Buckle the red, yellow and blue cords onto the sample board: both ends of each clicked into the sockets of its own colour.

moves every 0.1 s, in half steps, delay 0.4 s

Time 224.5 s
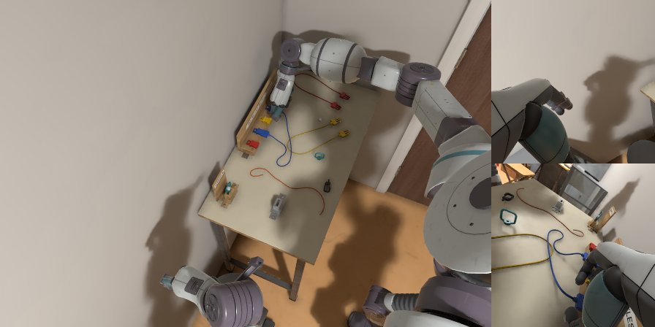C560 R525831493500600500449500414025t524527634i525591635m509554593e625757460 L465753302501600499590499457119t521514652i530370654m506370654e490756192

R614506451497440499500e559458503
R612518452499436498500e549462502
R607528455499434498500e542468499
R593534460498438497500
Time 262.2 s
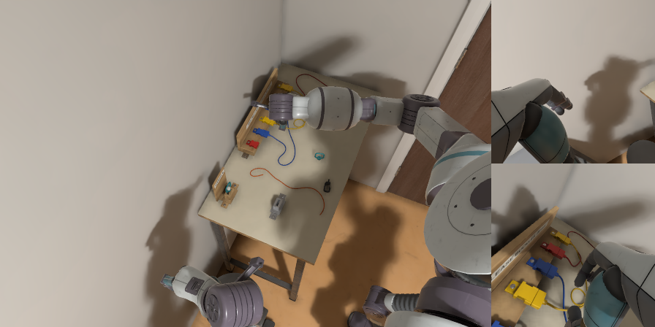C560 R532826481499600500548500588022t522529633i525587635m509555585e630779448 L465753302501600500590499457119t521514652i530370654m506370654e490756192

R602500563500512500500e580438513
R602506563502512499500e575436509
R599516562502510499500
R593524559502510499500
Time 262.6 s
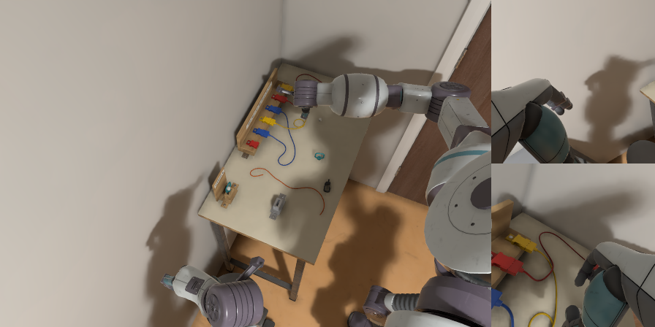C560 R554826493500600499554501584022t524529633i525588635m509554592e650769452 L465753303501600500590499457119t521514652i530370654m506370654e490756192

R580532551500510500500
R565528542500508500500
R543520527502506499500
R526510514
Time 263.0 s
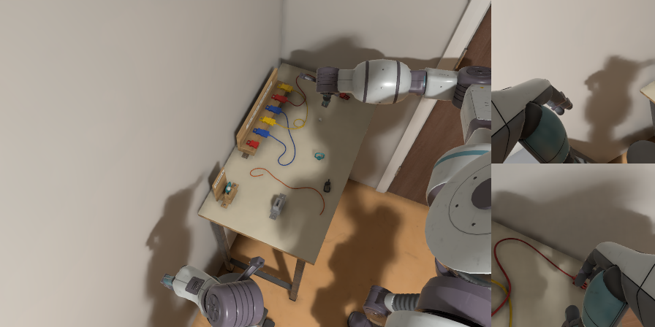C560 R576828507500600500561500579022t524529633i525588635m509554593e666755454 L466753303501600500590499457119t521514652i530370654m506370654e490756192

R512504507
Re498494504
R500500500
hold
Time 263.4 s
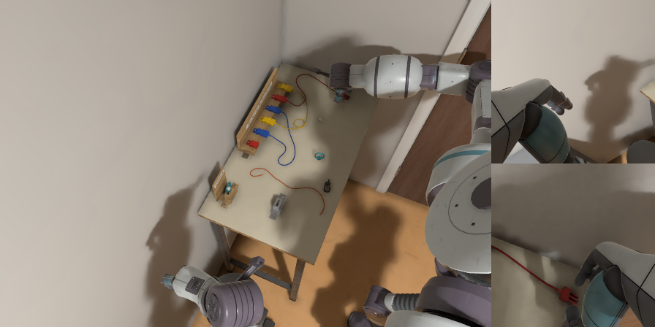C560 R588833514500600500565500576022t524529633i525588635m509554593e674749453 L466753303501600499590499457119t521514652i530370654m506370654e490756192

R499500503
R496506509500502500500
R493514514t500502500i500498500
R490522514499502498500t500505500i500495500
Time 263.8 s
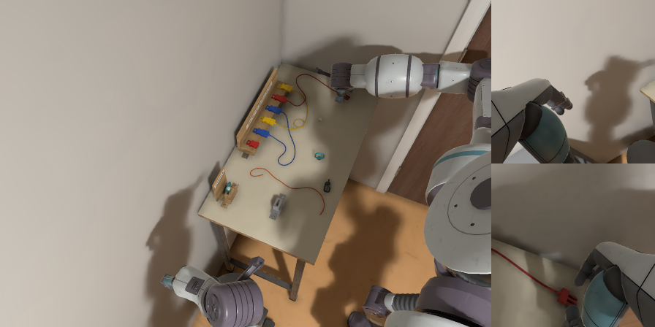C560 R589833515500600500565500576022t524529633i525588635m509554593e674748454 L466753303501600499590499457119t521514652i530370654m506370654e490756192

R491526513
R495522508i500495500
R499518503i500495500
R500508500t500501500i500495500
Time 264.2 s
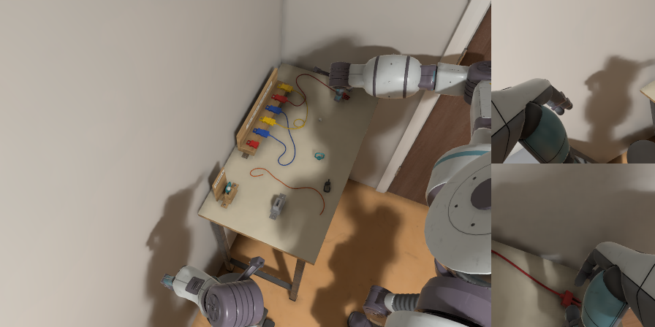C560 R588835517500600500566500575021t524529633i525587635m509554593e673750453 L466753302500600499590499457119t521514652i530370654m506370654e490756192

Rt500502500i500495500
Rt500503500i500495500
R500502500t500501500i500499500
Rt501502499i501497498m500500499
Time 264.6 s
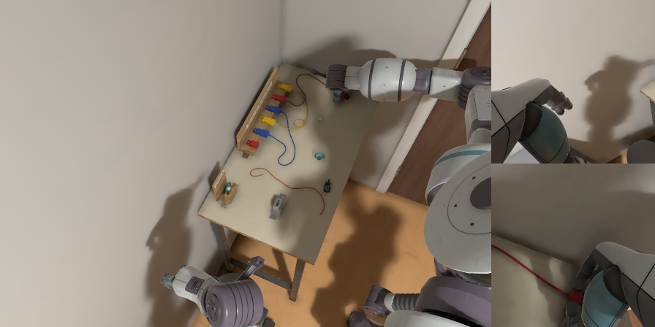C560 R587840519501600500566500575013t524534633i526580635m509554593e670755452 L466753303501600499590499457119t521514652i530370654m506370654e490756192

Rt501506497i501494496m500500496
Rt501509496i502491495
Rm500500496
Rt501509497i502490496m500500496
R500498500m500500496
R500486500m500500496
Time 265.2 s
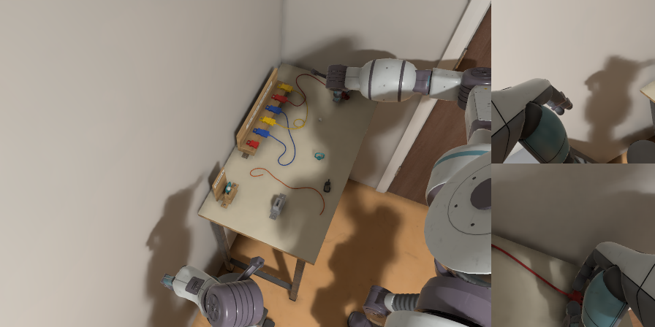C560 R587840518501600500566500575010t524535633i526577635m509554591e670755452 L466753303501600499590499457119t521514652i530370654m506370654e490756192

R496470498500498500500m500500496
R485450491500490500500
R469442482500476500500m500500496
R451458472500454500500e511448514
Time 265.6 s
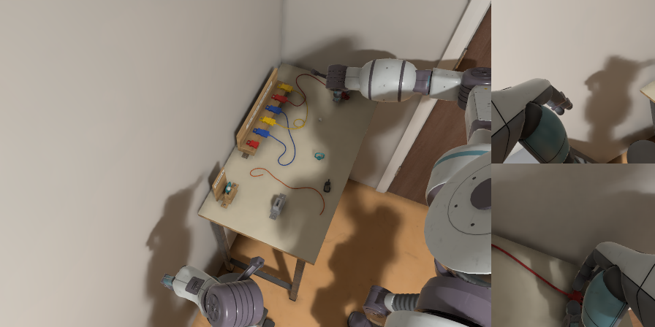C560 R587840518501600500566500575009t524536633i527577635m509554586e670755452 L466753303501600499590499457119t521514652i530370654m506370654e490756192

R438480466500436500500e511446514
R430494462498428501500m500502498e512450511
R429500460498424501500
R429500460499420503500
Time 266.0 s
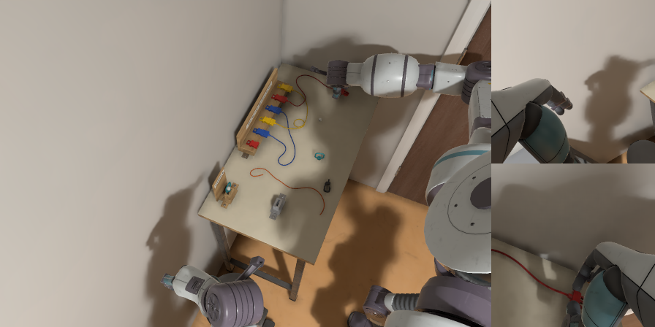C560 R584831517501600500559499581009t524536633i527577635m509554582e672749454 L466753303501600499590499457119t521514652i530370654m506370654e490756192

R430500457499420503500
R431500456499420503500
R432500453499420503500
R434500452498420504500
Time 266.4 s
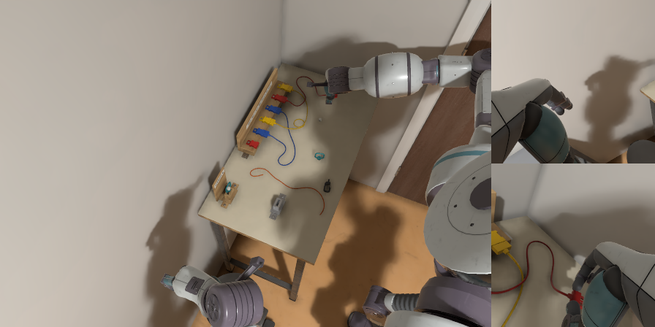C560 R570828509502600500512500599010t525536633i527577635m509556578e673739457 L465753303501600499590499457119t521514652i530370654m506370654e490756192

R437500450497422502500
R444500450498426501500
R449500450499428503500
R453500449498432504500
